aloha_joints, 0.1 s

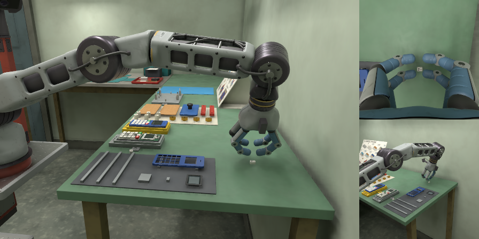R joints 7 64 32 20 87 -12, 1085 -13 851, -2 34 -94, 100 5 0, 12, tips 18 -14 131, 18 14 130, -18 14 130, -18 -14 130. Torso joints 263. Base. Camera 964 -663 1141, -11 95 -31, 99 12 0
[0.127, 1.121, 0.567, 0.345, 1.519, -0.208, 0.10, 0.018, -0.014, 0.131, 0.018, 0.014, 0.130, -0.018, 0.014, 0.130, -0.018, -0.014, 0.130, 0.263, 0.000, 0.000, 0.000]

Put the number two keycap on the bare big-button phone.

[0.128, 1.125, 0.592, 0.346, 1.490, -0.210, 0.14, 0.018, -0.017, 0.130, 0.018, 0.017, 0.130, -0.018, 0.017, 0.130, -0.018, -0.017, 0.130, 0.263, 0.000, 0.000, 0.000]
